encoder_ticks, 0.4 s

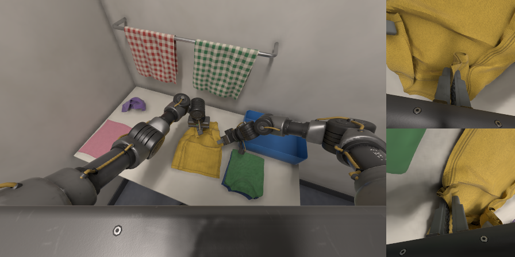R joints 58 37 -97 87 -32 -8 98, 518 -154 36, 19 50 -85, -53 78 34, 7. L joints 48 -13 -30 39 -62 -70 83, 574 -41 64, 5 -11 -99, 16 98 -10, 4. Torso joints 855. Base. Head 0 56. Camera 121 0 759, 56 0 -83, 0 -100 0
2712,2466,940,3040,1687,1954,3165,7,2592,1900,1708,2486,1343,1251,2988,4,855,0,0,2048,2049,2685

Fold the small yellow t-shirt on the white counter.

2718,2454,950,3043,1650,1930,3229,6,2609,1945,1763,2541,1183,1260,2956,3,855,0,0,2048,2048,2685
